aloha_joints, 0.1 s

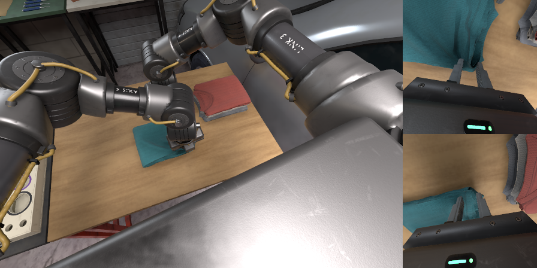R joints 92 7 -122 85 -64 1 -9, 542 -123 39, 5 -10 -99, -5 -99 10, 30. L joints 86 -18 -114 92 -66 -20 17, 410 -112 36, 23 -11 -97, -6 -99 9, 30. Torso joints 761. Base. Head -25 60. Camera 111 -28 640, 45 -21 -87, -42 -91 0
[1.499, -0.309, -1.996, 1.613, -1.150, -0.343, 0.300, 0.27, 1.599, 0.122, -2.121, 1.479, -1.122, 0.010, -0.155, 0.27, 0.761, 0.000, 0.000, 0.000, -0.438, 1.047]

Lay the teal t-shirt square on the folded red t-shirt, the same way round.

[1.475, -0.312, -1.979, 1.596, -1.096, -0.382, 0.277, 0.27, 1.607, 0.120, -2.150, 1.487, -1.162, 0.007, -0.150, 0.27, 0.759, 0.000, 0.000, 0.000, -0.437, 1.046]
